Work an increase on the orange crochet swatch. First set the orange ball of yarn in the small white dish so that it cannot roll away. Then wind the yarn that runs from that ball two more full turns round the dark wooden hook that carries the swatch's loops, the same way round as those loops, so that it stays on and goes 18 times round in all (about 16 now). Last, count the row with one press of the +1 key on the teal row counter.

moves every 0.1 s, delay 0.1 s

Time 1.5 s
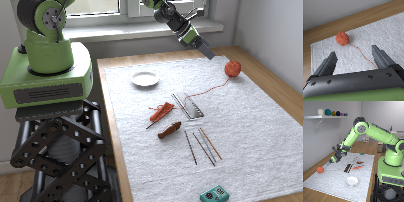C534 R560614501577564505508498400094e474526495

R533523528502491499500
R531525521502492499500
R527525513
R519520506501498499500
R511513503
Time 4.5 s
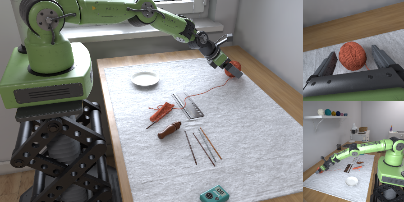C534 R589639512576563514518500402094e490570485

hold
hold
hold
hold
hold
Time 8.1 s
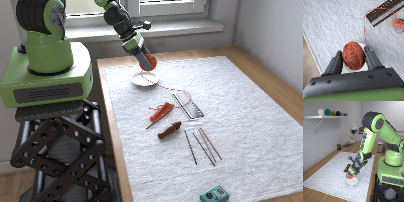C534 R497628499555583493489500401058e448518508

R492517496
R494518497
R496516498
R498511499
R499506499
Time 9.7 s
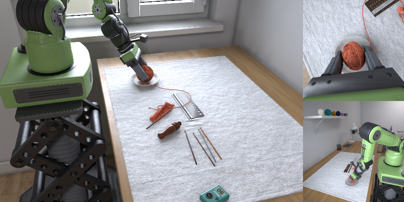C534 R495639498555583494489500401065e448528513

hold
hold
hold
R495489500500501500500
R491477501501503499500
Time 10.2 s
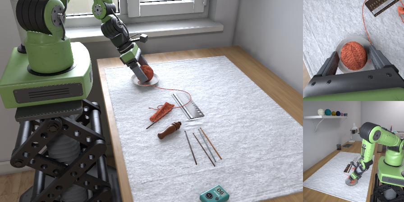C534 R495639498555583494489500401082e448528513

R490467497505513497500
R492463492510524495500
R496466487513533493500
R499474482515537493500
R502480479516538493500
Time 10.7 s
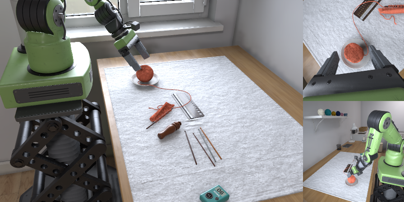C534 R491622495557580485453517413082e439513507

R505484477515538493500e499490492
R507488475515538493500e503493493
R508490474515538492500
R509491472514538491500
R509493473514538491500
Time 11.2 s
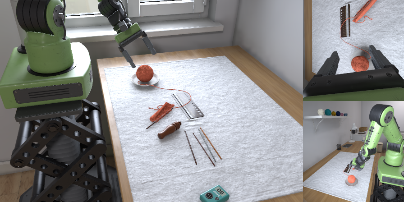C534 R494615482552579468415544472082e441509503

R509495473514538491500
R508495472514538491500
R507496471513538490500
R506497472513538490500
R505498473513538490500
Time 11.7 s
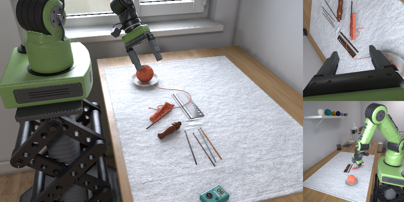C534 R498613469540581456426557536082e449507498

R504499473513538490500
R502501472512538490500
R501502472511538490500
R499503473511539490500
R499503474511539490500
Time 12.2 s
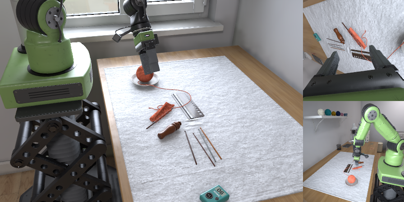C534 R500614453521585452489551586082e461506488

R498504473511539491500
R497505473511539491500e518500479
R496505474510539491500e517500479
R495506475509539491500
R495506475509539491500
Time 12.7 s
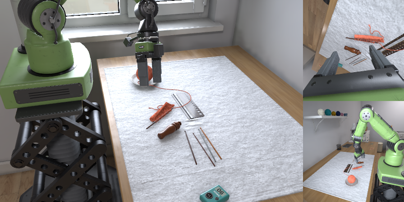C534 R499617441505591459552532579082e469505479

R496507475509539491500
R496508476509539492500
R496509477509539492500
R496511479509539492500
R496511481509537493500
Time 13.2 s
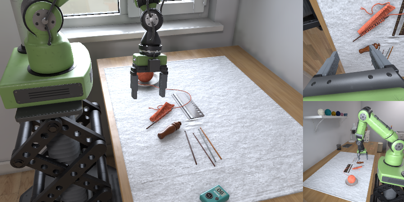C534 R497622428495597476598509519082e480507459

R497507488506524495500
hold
R499499500
hold
hold
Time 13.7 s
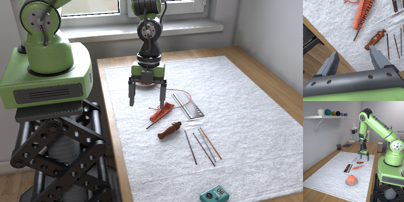C534 R496625424496599484600503491082e482508454

hold
hold
R499500500
hold
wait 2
R498509494504516498500
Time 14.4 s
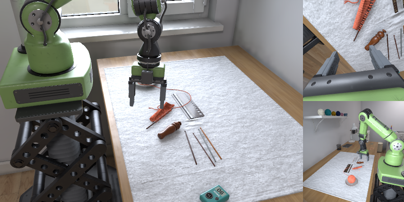C534 R496625424496599484600503491082e482508454

R497519488508532495500
R497523487509535494500
R497521490507530495500
R498516494505521497500
R498511497504513498500
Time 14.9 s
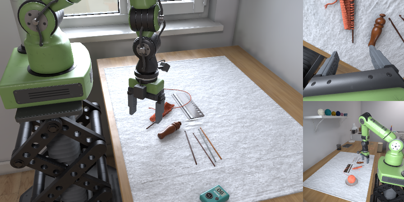C534 R495635419498600498583500445082e489516440

R499505499502506498500
R499501500
hold
hold
R499502500500500500460
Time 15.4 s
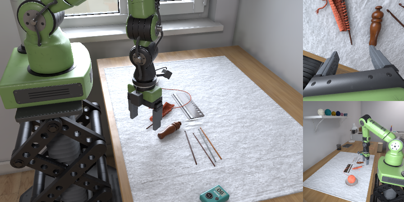C534 R495637419500600500578500438082e490518438

R499505500500500500460
R499509501500500500460
R499512501
R499514501
R499513500500500500460
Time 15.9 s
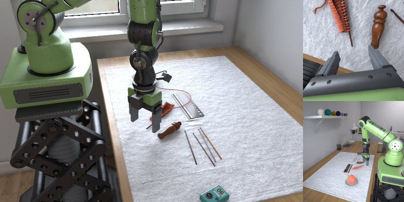C534 R495642419500600500578500438063e493523438

R499510500500500500462
R500506499
R500504499
R500503500
R499502500
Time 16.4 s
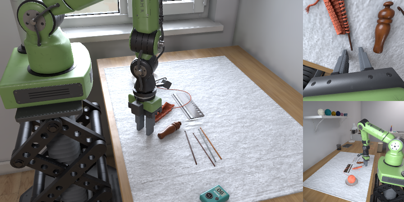C534 R495647419500600500578500438018e495526437

hold
hold
R499500501
R499499501
R499498501
hold
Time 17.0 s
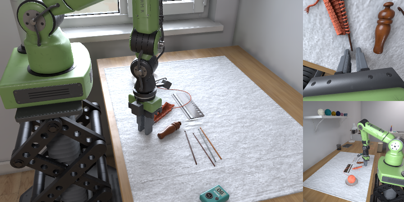C534 R495647419500600500578500438018e495526437

hold
hold
R500499499500500500482
hold
R499499500
hold
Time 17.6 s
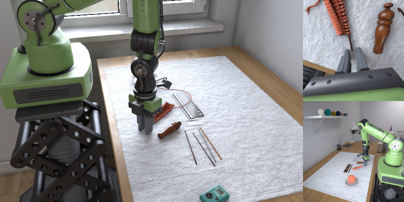C534 R495647419500600500578500438018e495526437

hold
hold
hold
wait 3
R499497500
R499496499500499500500
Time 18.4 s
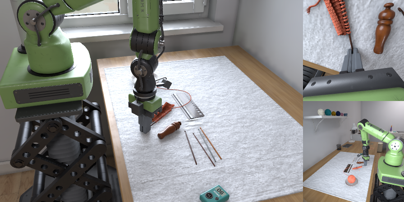C534 R495647420500600500578500438003e494526438

R498496497500497500500e500500502
R497498494500495500500
R496499493500494500500
R496499492500494500500
hold
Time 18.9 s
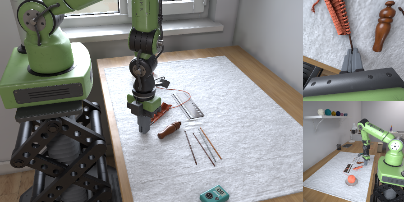C534 R494646418500600500582500443003e494526437

R498499499500498500500
hold
hold
hold
R498499496500497499500
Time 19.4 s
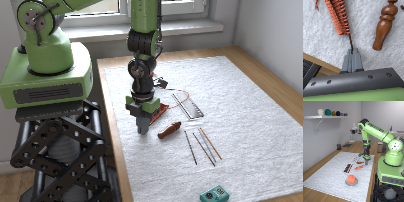C534 R493646417500600500584500446003e494526436

R496499493500494499500
R494499490501491500500
R493499488500489500500
R493499487500489500500
R492499487500489500500
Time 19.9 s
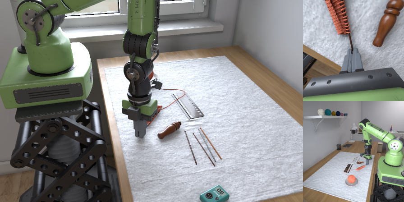C534 R491646412500600500591500459003e494526432

R493500488499490501500
R494501490498492501500
R496501494497495501500
R498501497497498501500
hold
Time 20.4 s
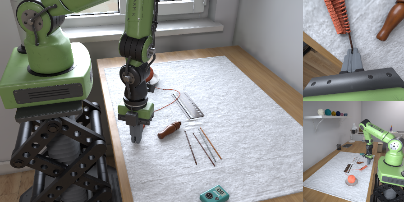C534 R488646407499600497596500473003e494527430

R500500500
R500499502
R500499504
R501499507
R502499510
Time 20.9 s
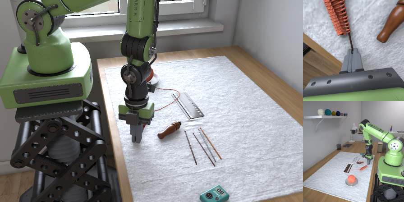C534 R489647408498600496596500472003e494528431

R503499512
R503499513
R503499514
R503499514
R503499513
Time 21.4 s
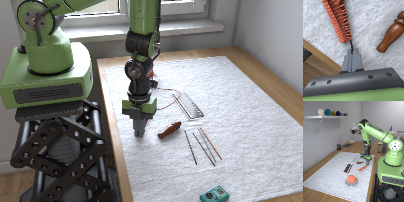C534 R491647415499600496596500472003e495527436

R502499512
R502500510
R502500508
hold
R500499502
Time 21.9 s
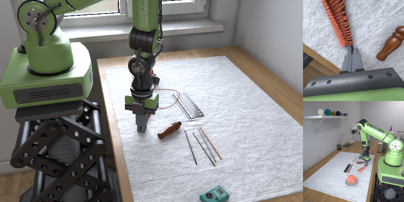C534 R492647421498600496596500473003e495527442

hold
hold
R499499500499500500500
R500499502
R501499505499500500500
R501499507
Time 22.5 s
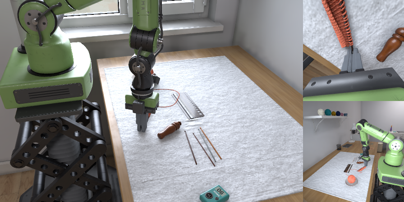C534 R492647421498600495596500472003e495526444

R501499507
R501499505
hold
R500499501
hold
